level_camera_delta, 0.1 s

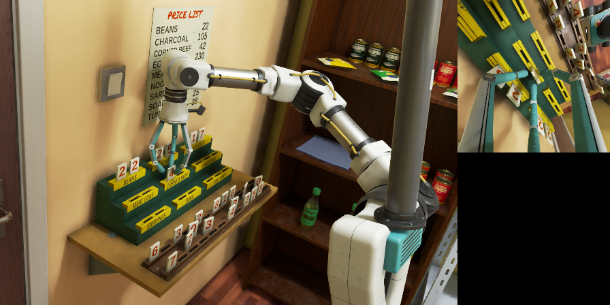R -70 580 1061, 4 100 -4, -2 -4 -100, 30, tips 0 -21 200, 18 11 200, -18 11 200. Base. Camera 711, 7 43 90, 99 -17 0

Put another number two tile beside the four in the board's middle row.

R501475499500500500499t500500500i500500500m501500500
